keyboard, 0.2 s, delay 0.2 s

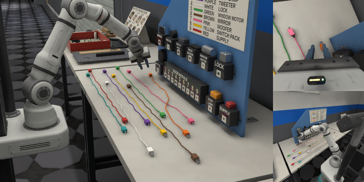R 39 541 1896, 29 81 51, 95 -31 -5, 27. Base. Camera 604, 0 34 94, 100 1 0

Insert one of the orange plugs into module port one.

> d11 f16 w1
